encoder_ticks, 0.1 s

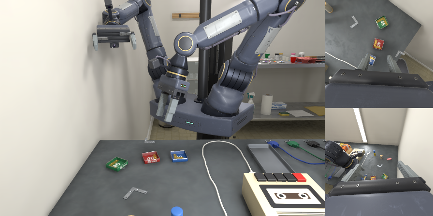R joints -13 3 1 112 54 31 93, 470 -34 355, 53 75 -39, 82 -57 1, 110. L joints 32 24 57 119 125 -47 32, 435 134 142, 31 -13 -94, -40 -92 0, 50. Torso joints 449. Camera 928 558 379, -72 -62 -31, -65 76 -3
1896,2078,2063,3318,2667,2400,3104,110,2415,2323,2696,3397,3473,1509,2410,50,449

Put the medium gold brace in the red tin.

done
